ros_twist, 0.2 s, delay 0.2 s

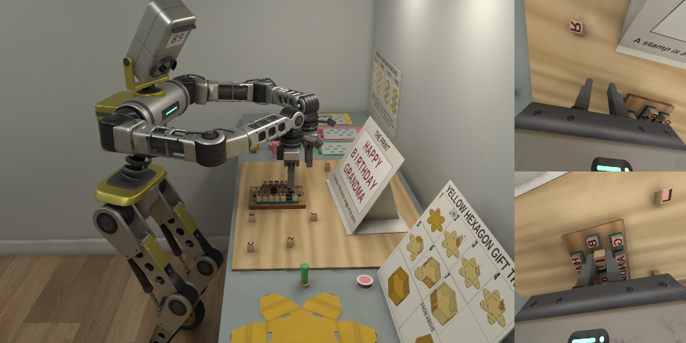R 509 13 83, 0 0 -100, 28 -96 0, 19. L 526 186 75, 2 1 -100, 36 -93 0, 28. Base. Camera 873 -1365 790, -30 85 -43, 95 31 -3

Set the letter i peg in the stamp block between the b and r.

right_twist: {linear: {x: -0.002, y: 0.000, z: -0.004}, angular: {x: 0.00, y: 0.00, z: 0.00}}
right_gripper: {position: 0.014}
left_twist: {linear: {x: 0.075, y: 0.126, z: -0.038}, angular: {x: -0.02, y: 0.00, z: 0.04}}
left_gripper: {position: 0.028}
cmd_vel: {linear: {x: 0.000, y: 0.000}, angular: {z: 0.00}}
